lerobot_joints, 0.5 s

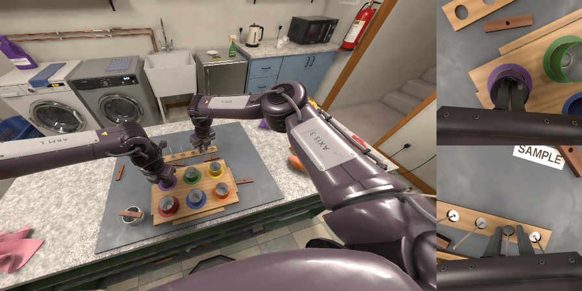R joints 96 7 -123 57 -59 19 -55, 632 -76 31, 11 5 -99, 35 -94 -1, 24. L joints 100 31 -114 102 -64 0 -50, 490 106 44, 11 -6 -99, -49 -87 0, 2. Torso joints 748. Base. Camera 135 -21 598, 65 -18 -74, -26 -96 0
{"right_j1.pos": 96.4, "right_j2.pos": 7.0, "right_j3.pos": -122.6, "right_j4.pos": 56.7, "right_j5.pos": -59.5, "right_j6.pos": 18.8, "right_j7.pos": -55.4, "right_grip.pos": 22, "left_j1.pos": 99.9, "left_j2.pos": 31.0, "left_j3.pos": -114.4, "left_j4.pos": 101.7, "left_j5.pos": -63.9, "left_j6.pos": -0.5, "left_j7.pos": -49.8, "left_grip.pos": 2, "t1.pos": 748.0, "forward.pos": 0.0, "left.pos": 0.0, "turn_left.pos": 0.0}

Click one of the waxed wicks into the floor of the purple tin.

{"right_j1.pos": 96.4, "right_j2.pos": 7.1, "right_j3.pos": -122.6, "right_j4.pos": 57.0, "right_j5.pos": -59.4, "right_j6.pos": 18.6, "right_j7.pos": -55.3, "right_grip.pos": 22, "left_j1.pos": 99.8, "left_j2.pos": 31.1, "left_j3.pos": -114.4, "left_j4.pos": 101.7, "left_j5.pos": -63.8, "left_j6.pos": -0.6, "left_j7.pos": -49.9, "left_grip.pos": 0, "t1.pos": 748.7, "forward.pos": -0.1, "left.pos": 0.0, "turn_left.pos": 0.0}
